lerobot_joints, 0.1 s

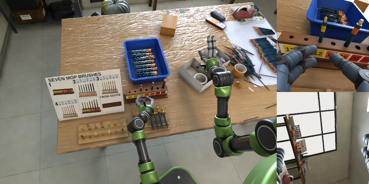R joints 25 5 131 0 -70 0, 598 -462 1160, 88 -41 26, -23 11 97, 126, tips 0 -75 146, 12 74 147, -12 74 147. L joints -20 8 89 67 -54 41, 637 -92 879, 80 -44 -41, -43 -89 12, 20, tips 0 19 145, 12 -18 146, -12 -18 147. Torso joints 583. Base. Camera 195 296 1912, 41 -32 -85, -57 -82 3
{"right_j1.pos": 25.0, "right_j2.pos": 4.5, "right_j3.pos": 130.8, "right_j4.pos": 0.2, "right_j5.pos": -70.2, "right_j6.pos": -0.1, "right_grip.pos": 100, "right_thumb_x.pos": 0.0, "right_thumb_y.pos": -74.9, "right_thumb_z.pos": 145.6, "right_index_x.pos": 11.5, "right_index_y.pos": 73.7, "right_index_z.pos": 146.7, "right_middle_x.pos": -11.5, "right_middle_y.pos": 73.7, "right_middle_z.pos": 146.7, "left_j1.pos": -20.2, "left_j2.pos": 8.1, "left_j3.pos": 89.0, "left_j4.pos": 67.1, "left_j5.pos": -53.7, "left_j6.pos": 41.2, "left_grip.pos": 16, "left_thumb_x.pos": 0.0, "left_thumb_y.pos": 19.1, "left_thumb_z.pos": 145.4, "left_index_x.pos": 11.5, "left_index_y.pos": -17.8, "left_index_z.pos": 146.4, "left_middle_x.pos": -11.5, "left_middle_y.pos": -17.6, "left_middle_z.pos": 146.5, "t1.pos": 582.7, "forward.pos": 0.0, "left.pos": 0.0, "turn_left.pos": 0.0}

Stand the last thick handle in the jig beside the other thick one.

{"right_j1.pos": 25.0, "right_j2.pos": 4.5, "right_j3.pos": 130.8, "right_j4.pos": 0.1, "right_j5.pos": -70.2, "right_j6.pos": -0.1, "right_grip.pos": 100, "right_thumb_x.pos": 0.0, "right_thumb_y.pos": -74.8, "right_thumb_z.pos": 145.6, "right_index_x.pos": 11.5, "right_index_y.pos": 73.6, "right_index_z.pos": 146.8, "right_middle_x.pos": -11.5, "right_middle_y.pos": 73.6, "right_middle_z.pos": 146.8, "left_j1.pos": -17.8, "left_j2.pos": 9.7, "left_j3.pos": 93.3, "left_j4.pos": 62.0, "left_j5.pos": -66.7, "left_j6.pos": 57.8, "left_grip.pos": 16, "left_thumb_x.pos": 0.0, "left_thumb_y.pos": 19.1, "left_thumb_z.pos": 145.4, "left_index_x.pos": 11.5, "left_index_y.pos": -17.9, "left_index_z.pos": 146.3, "left_middle_x.pos": -11.5, "left_middle_y.pos": -17.7, "left_middle_z.pos": 146.5, "t1.pos": 582.7, "forward.pos": -0.1, "left.pos": 0.1, "turn_left.pos": 0.0}
